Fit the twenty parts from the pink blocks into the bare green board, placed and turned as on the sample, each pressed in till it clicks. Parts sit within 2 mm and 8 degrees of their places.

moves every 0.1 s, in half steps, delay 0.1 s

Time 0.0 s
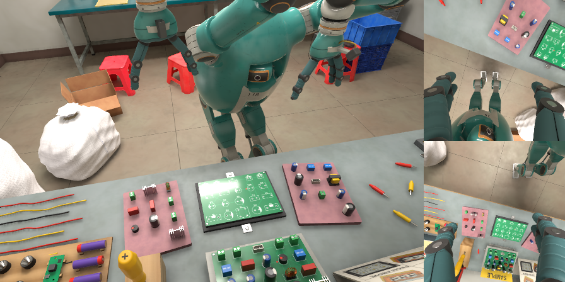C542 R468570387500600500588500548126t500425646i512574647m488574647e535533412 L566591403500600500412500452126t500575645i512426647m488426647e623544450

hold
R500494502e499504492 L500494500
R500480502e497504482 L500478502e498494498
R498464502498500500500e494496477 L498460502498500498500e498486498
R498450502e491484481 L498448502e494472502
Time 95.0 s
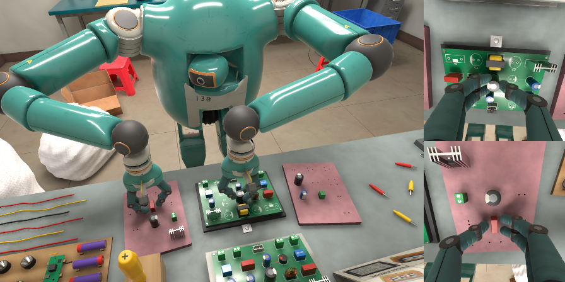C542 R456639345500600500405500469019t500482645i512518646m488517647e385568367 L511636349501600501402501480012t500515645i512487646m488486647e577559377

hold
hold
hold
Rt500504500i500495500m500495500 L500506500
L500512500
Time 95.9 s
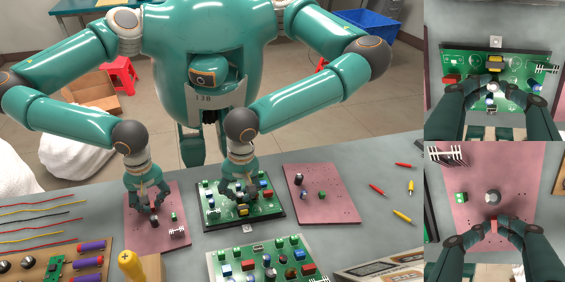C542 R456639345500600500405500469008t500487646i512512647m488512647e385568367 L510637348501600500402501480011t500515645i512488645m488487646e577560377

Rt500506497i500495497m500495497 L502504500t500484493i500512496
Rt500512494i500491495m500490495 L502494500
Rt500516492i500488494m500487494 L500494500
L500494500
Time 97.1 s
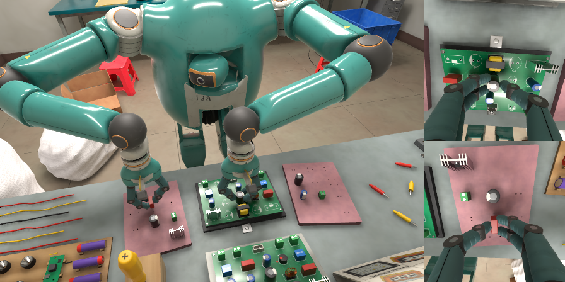C542 R456633345500600500405500469006t500488644i512511646m488511646e385564367 L511637348501600501402501480017t500518646i512485647m488483647e577559377

R510478503500510500500 L500500502t500504500i500494500m500495500
R528486506500528500500 L500490500t500502500
R549496510502548500500 L502480500
R569500516502568500500 L506476500500498500500
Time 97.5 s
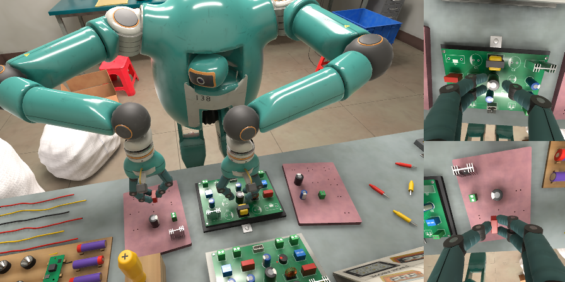C542 R462630346500600501401500489006t500488644i512511646m488511646e389565364 L511635348501600501402501480025t500522646i512480647m488479647e577558377

R583500519500582502500 L516476501500496500500
R589502519500588502500 L548482504500490500500m500501500
R591502521500590500500 L582492507500482500500m500501499
R591500521500590502500e583518471 L604500508500478502500
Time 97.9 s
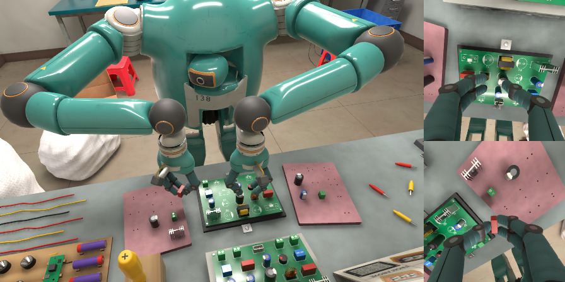C542 R481630351500600502414499552006t500488644i512511646m488511646e405571356 L521631349501600501404501472026t500522646i512479647m488479647e587555381

R589500521500590502500 L614500507500476502500
R585502519500586502500 L616500509500476500500
R577506518500578502500 L610500509500476500500e572484556
R555512513500558500500 L586502507500480500500
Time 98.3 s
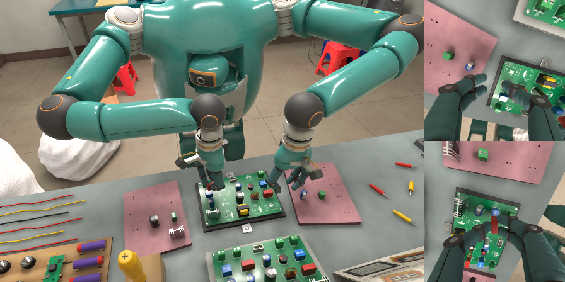C542 R499630355500600503463497593006t500488644i512511646m488511646e424575352 L546631351500600500411500455025t500522646i512479647m488480646e605553393

R533522509500536500500 L558502505500488500500
R514524503500518500500 L528508502500494500500
R504520500 L508512501
R500512500 L502510500
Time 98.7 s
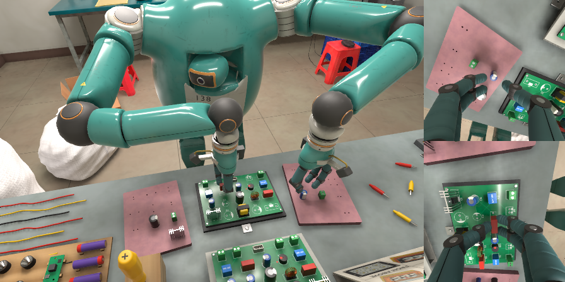C542 R504635357501600503479497598006t500488644i512511646m488511646e428579352 L554633352499600500414500450025t500522646i512479647m488480646e610553398

hold
hold
hold
R500504498506498502500 L500506498t500498499i500501500
R500506498512498503500 L500514496t500492498i500505499m500505499
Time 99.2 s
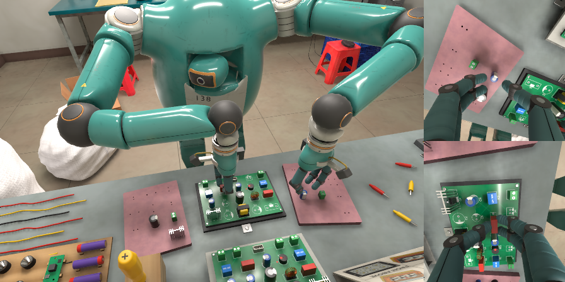C542 R504635357500600504479496598006t500488644i512511646m488511646e428579352 L554633352500600500414500450025t500522646i512479647m488480646e610554397

R500506498 L500520498t500498500i500501500m500501500
R500504500 L500520500t500493498i500506498m500505499
R500504500 L500518502t500501501i500501501m500501501
R500506500 L500516500t500496499i500503499m500503499
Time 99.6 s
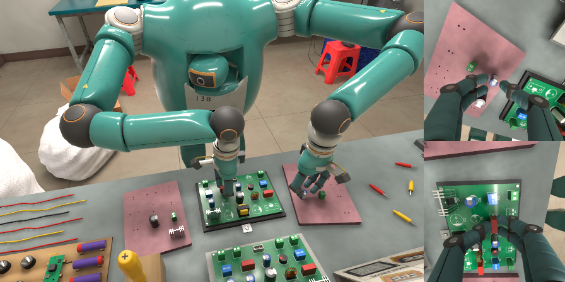C542 R504636356499600509478492597006t500488644i512511646m488511646e429580352 L554637351500600500414500450015t500516644i512483646m488483646e609556397

R500506500 L498510500t500503501i500499501m500499501
R500504500 L498506500
L500502500
hold
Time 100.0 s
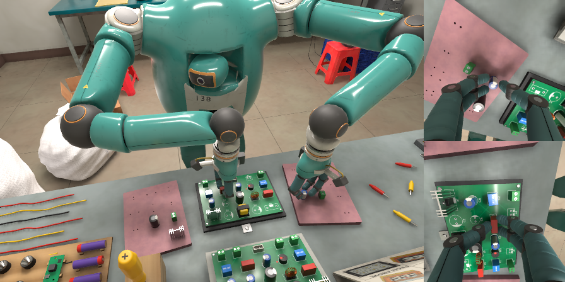C542 R504637356499600508478492597006t500488644i512511646m488511646e429581353 L554639351500600500414500450018t500517645i512483647m488483647e609557397

hold
R500506500 Lt500496500i500505500m500505500
R500512500502498500500
R500514500 Lt500496500i500505500m500506500
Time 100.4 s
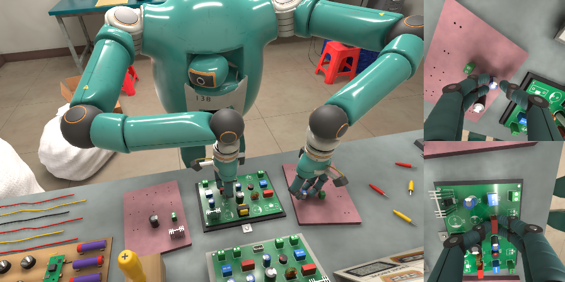C542 R504638356499600509478491597005t500489644i512511646m488511646e429581353 L554639351500600500414500450012t500515645i512486647m488486647e609557397

R500518500t500514494i500487495 Lt500496501i500505500m500506500
R500518502 Lt500496501i500505500m500506500
R500514502 Lt500499499i500501499m500502499
R500504502 Lt500493496i500505497m500505497
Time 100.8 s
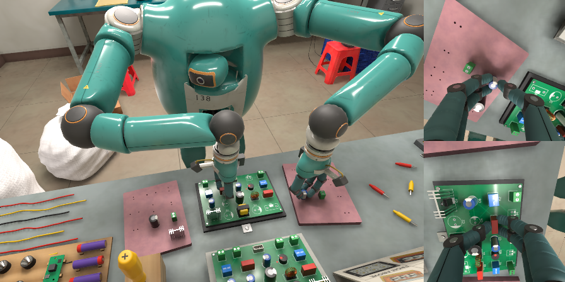C542 R504638356499600509477491597005t500489644i512511646m488511646e429581353 L554639351500600500414500450007t500514646i512489647m488489648e609557397

R500492502 Lt500487493i500510495m500510495
R500492500 Lt500483492i500513495m500513494
R502494500
Lt500485493
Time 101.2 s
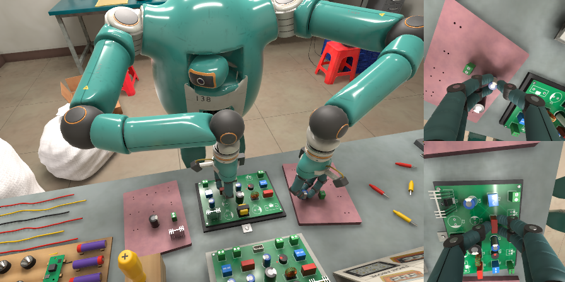C542 R504638356499600509478491597006t500488645i512511646m488511646e429581352 L554639351500600500414500450004t500511645i512491646m488490646e609557397

Li500511495
Rt500512495i500491496m500491496 L500500500
R500498500t500504499i500497499m500497499 L500490500
R500500500t500499500i500501500m500501500 L500478502
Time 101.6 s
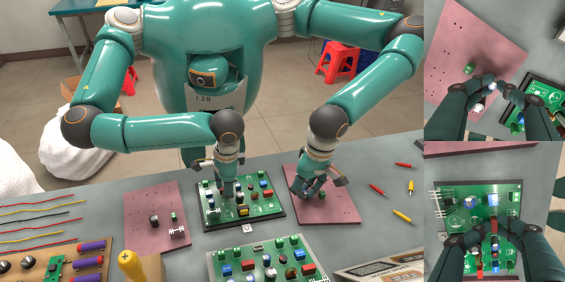C542 R504638356499600509477491597007t500488645i512512647m488511646e429581353 L554638351500600500414500450003t500511645i512492646m488490646e609556397

Rt500498500i500502500m500502500 L500466502
Rt500497500i500503500m500503500 L500460500
R500502500t500497500i500503500m500503500 L500458500
R500500500i500503500m500503500 L500460500
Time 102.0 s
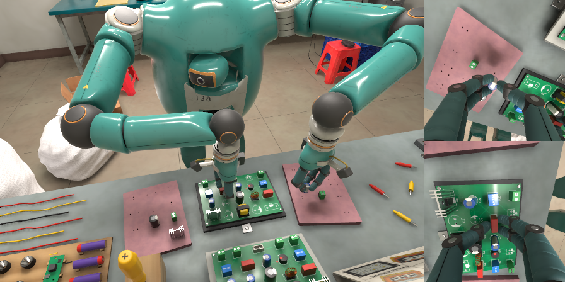C542 R504638356499600509477491597013t500484645i512515647m488514647e429581353 L554630351500600500413500450003t500511645i512492646m488490646e610552398

R500492502t500498500m500503500 L500470500
R498480500i500502500 L496482500500502500500
R481470490498500500500t500499500 L482492499500512500500
R460464479t500499500 L460498497500528498500
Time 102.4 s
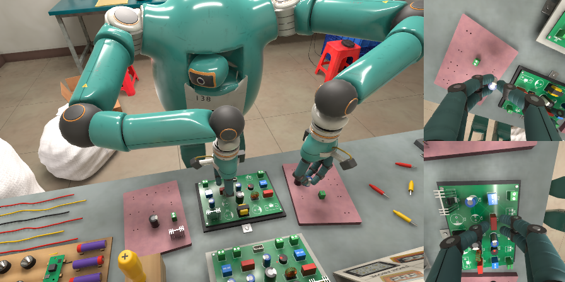C542 R503634356499600509477492597017t500483645i512517647m488517647e427579352 L552625351500600500412500453003t500511645i512492646m488490646e610550397

R431470464496496500500 L428500494500554498500e453498456
R408480450494494500500 L402500492500574498500i500509496m500513494
R394490445496494500500 L388500491498584498500
R392496445496494500500 L384500491498586498500
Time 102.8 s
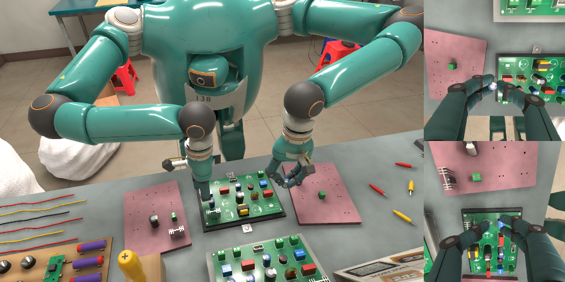C542 R484629345499600505474495596018t500482645i512518647m488517647e409573355 L533625350501600499400501503003t500511645i512492646m488490646e596551386

R394500445494494500500 L384502491498586496500
R400500448494494500500 L386504491500586496500
R423500460496496500500 L398512492500578498500
R450502474 L416524493500564498500
